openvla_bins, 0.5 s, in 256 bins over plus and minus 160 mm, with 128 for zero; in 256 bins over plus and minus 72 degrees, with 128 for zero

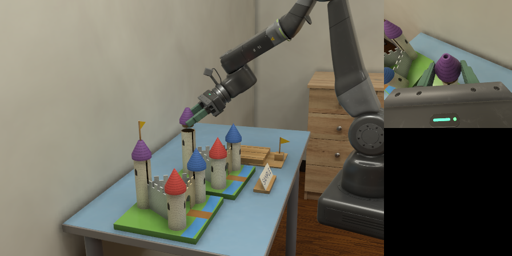R -14 -25 1332, -80 61 -3, -25 -28 93, 52. Base. Camera 566, -3 -95 -30

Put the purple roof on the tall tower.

129 143 133 128 128 128 119 128 128 128
